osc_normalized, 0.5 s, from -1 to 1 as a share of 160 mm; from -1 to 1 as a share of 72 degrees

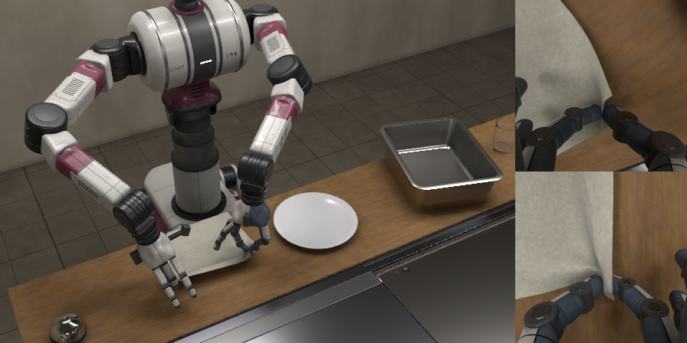R 636 -314 31, 16 24 -96, 99 0 17, 0, tips 0 -6 144, 23 78 145, 0 8 149, -23 78 145. L 632 -102 41, 7 -14 -99, 70 71 -5, 0, tips 0 10 143, 23 -78 145, 0 -6 144, -23 -78 145. Camera 1728 -638 1231, -70 36 -61, 47 89 -1

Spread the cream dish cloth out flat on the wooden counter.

[0.000, 0.001, 0.000, 0.000, 0.000, 0.000, 1.00, 0.000, 0.000, 0.000, 0.000, 0.000, 0.000, 0.000, 0.000, 0.000, 0.000, 0.000, 0.000, -0.033, -0.035, -0.066, 0.000, 0.000, 0.000, 1.00, 0.000, 0.000, 0.000, 0.000, 0.000, 0.000, 0.000, 0.000, 0.000, 0.000, 0.000, 0.000]
